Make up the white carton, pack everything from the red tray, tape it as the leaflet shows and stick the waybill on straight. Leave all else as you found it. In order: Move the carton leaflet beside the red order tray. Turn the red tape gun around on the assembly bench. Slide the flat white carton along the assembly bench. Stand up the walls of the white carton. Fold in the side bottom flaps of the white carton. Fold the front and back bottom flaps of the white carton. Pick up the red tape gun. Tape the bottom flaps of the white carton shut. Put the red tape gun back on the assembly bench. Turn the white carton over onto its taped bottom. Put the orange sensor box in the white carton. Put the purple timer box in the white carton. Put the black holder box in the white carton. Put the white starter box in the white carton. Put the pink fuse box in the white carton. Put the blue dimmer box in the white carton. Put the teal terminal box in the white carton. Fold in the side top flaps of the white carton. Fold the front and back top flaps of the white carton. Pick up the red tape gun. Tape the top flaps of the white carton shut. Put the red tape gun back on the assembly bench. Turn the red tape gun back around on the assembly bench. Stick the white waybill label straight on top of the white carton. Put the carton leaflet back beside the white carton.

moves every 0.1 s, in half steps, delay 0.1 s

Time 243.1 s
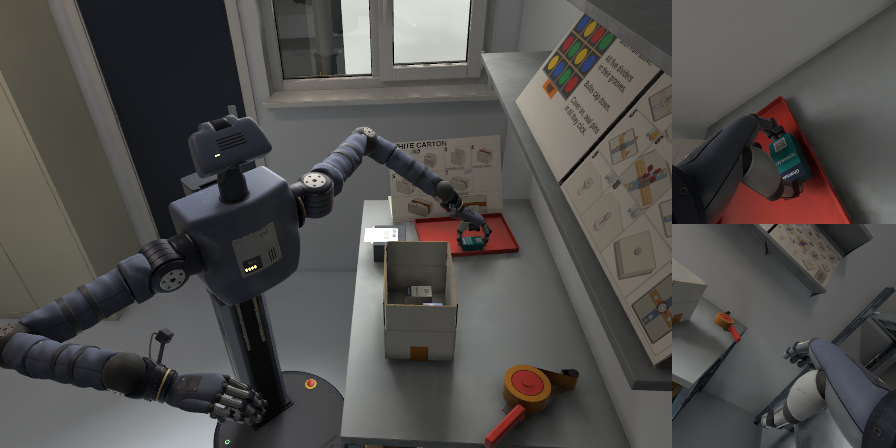C535 R439701384549587494586450489089t515495624i521599625m504599625r487599622l472599605e320682416 L598763584500600493400500500065t515493625i524413625m506413625r490460564l479461558e509675613

L495418493500504500500r500500497e468482514
L484390482500512500500t501479498r500500497l500500498e458474517
L469386462500526500500m500512498r500500497l500500498e456476516
L452398437500540502500e456480514
L442410422500548502500r500499497l500499498e462486511
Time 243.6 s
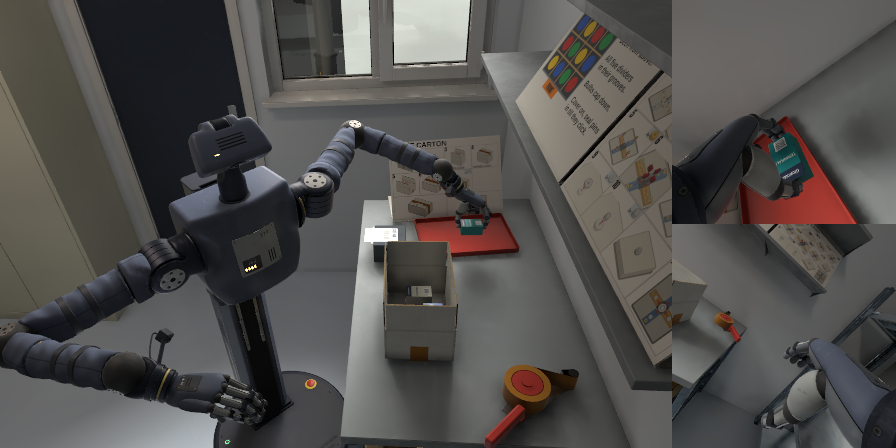C535 R438701384550587494586450489089t515495624i521599625m504599625r487599622l472599605e320682416 L592737576499600493401500517065t515493625i523413626m507413625r490460560l479460554e498669617

L436416417500552500500e471498508
L436414417498554500500e477502507
L436416417498554502500r500499498l500499498e492506503
L435420413500552502500e504510501
L433426409500552502500
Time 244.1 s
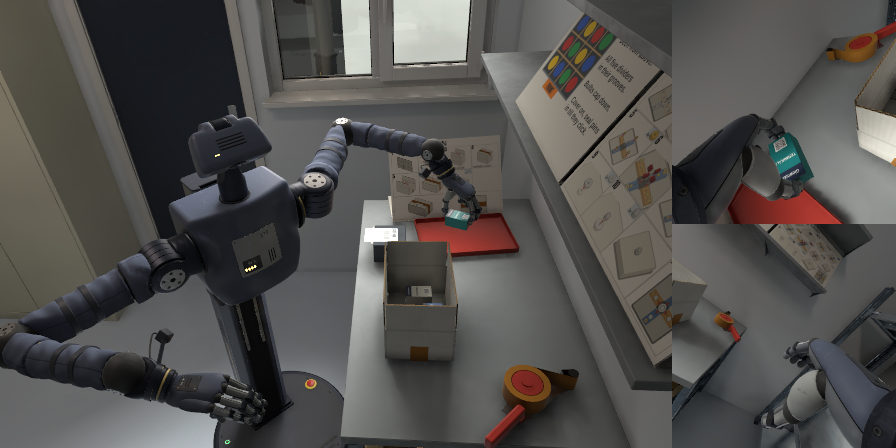C535 R438701384549587494586450489089t515495624i521599625m504599625r487599622l472599605e320682416 L575715555497600495420500560065t515493625i523413626m507413625r490458557l478459551e494670619

L430442404498552502500r499498499
L424464399498550502500
L419484395500548502500
L417496393500548502500
L419500393498546502500
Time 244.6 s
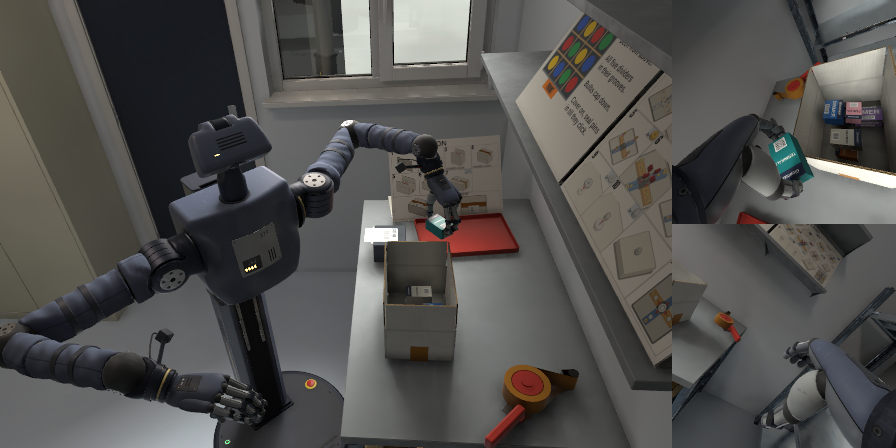C535 R438701384549587494586450489089t515495624i521599625m504599625r487599622l472599605e320682416 L555706529494600498455500589065t515493625i523413626m507413625r490457556l478459551e503671616

L419502391498544502500e573514467
L419502393500544502500e587516455
L419500393500544500500e594512442
L419500393498544500500e601516424
L417502393498546502500
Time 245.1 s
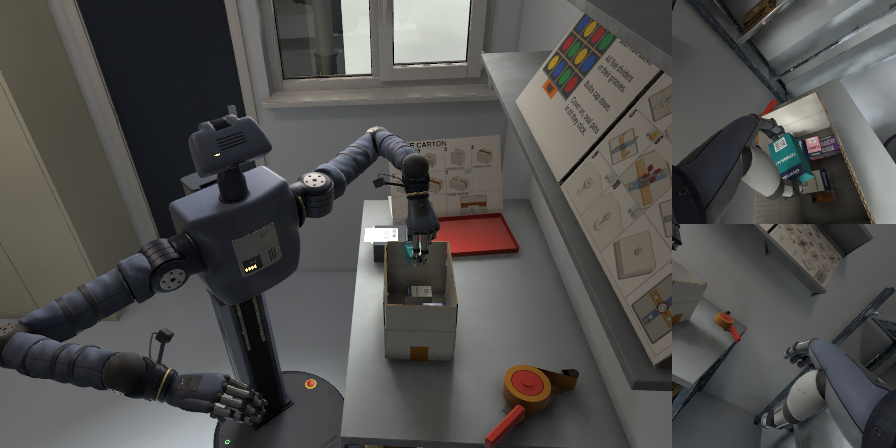C535 R438701384549587494586450489089t515495624i521599625m504599625r487599622l472599605e320682416 L531707497494600500498500600065t515493625i523413626m507413625r490457556l478459551e526674602

L436500417500536502500
L467502459
hold
L499498506498500500500
L501498504498500500500
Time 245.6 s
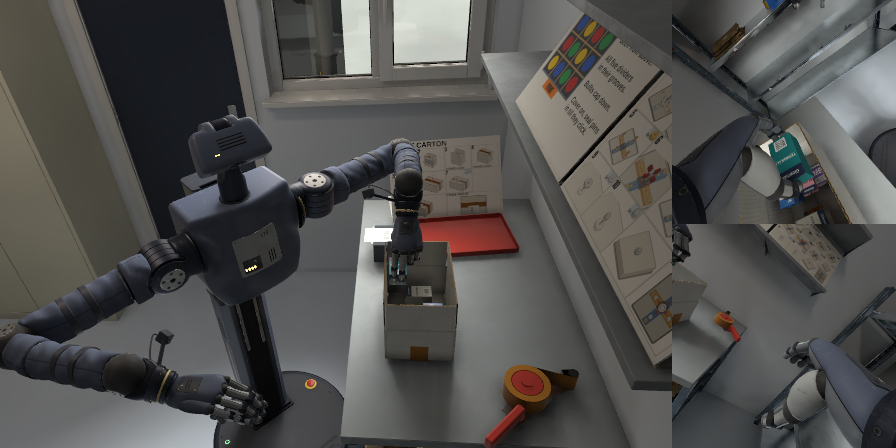C535 R438701385550587494586450489089t515495624i521599625m504599625r487599622l472599605e320682416 L524707490493600501510500599065t515493625i523413626m507413625r490457556l478459551e537677590

hold
L502526496
L501574496
L498606500
L496614501
